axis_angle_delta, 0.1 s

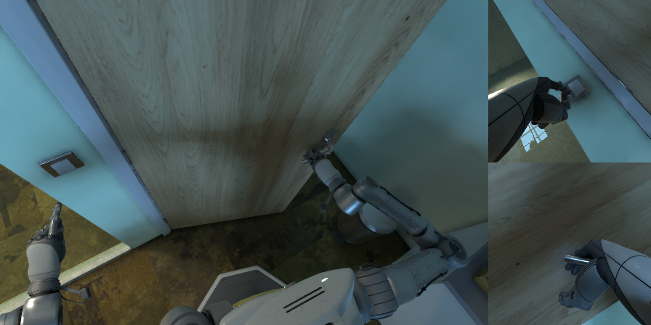R 547 -310 926, 68 -12 -72, 69 46 57, 44, tips 14 21 134, 25 82 135, 6 81 135, -12 81 131. L 423 543 1073, 82 2 -58, -58 2 -82, 0, tips 27 -86 102, 31 -119 131, 5 -44 71, -11 -41 63. Camera 142 163 1886, 42 -19 -89, -23 -97 10

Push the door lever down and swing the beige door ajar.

right position: 0.2 -0.7 -1.1; rotation: 0.98 0.20 0.03 3.4; gripper: 4.2; thumb: 0.0 0.0 0.0; index: 0.0 -0.5 0.0; middle: 0.0 0.0 0.0; ring: -0.1 -0.9 0.0
left position: 0.2 -0.3 0.1; rotation: 0.87 0.46 0.17 0.2; thumb: 0.0 0.0 0.0; index: 0.0 0.0 0.0; middle: 0.0 0.1 -0.1; ring: 0.0 0.0 0.0
